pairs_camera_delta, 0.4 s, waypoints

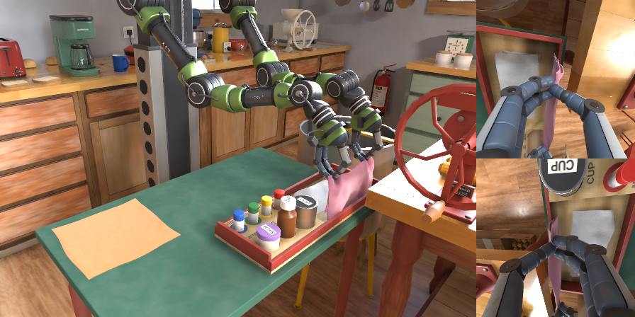R 260 46 981, 12 96 27, -69 -11 72, 0, tips 0 -8 141, 12 4 143, -12 1 145. L 395 -3 1091, 13 95 28, 71 10 -69, 0, tips 0 -1 140, 12 -10 145, -12 -9 145. Base. Camera 582, 2 -91 -41

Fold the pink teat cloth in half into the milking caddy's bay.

R: position x=-15 y=+17 z=+22 rotation rx=-3.0 ry=+1.3 rz=-3.0 thumb thumb_x=+0 thumb_y=+15 thumb_z=-8 index index_x=+0 index_y=-10 index_z=-4 middle middle_x=+0 middle_y=-17 middle_z=-9 | L: position x=-15 y=+18 z=+22 rotation rx=-3.1 ry=+1.7 rz=-3.0 thumb thumb_x=+0 thumb_y=-13 thumb_z=-8 index index_x=+0 index_y=+14 index_z=-6 middle middle_x=+0 middle_y=+16 middle_z=-8 | base forward=+0 left=+0 turn_left=+0.0
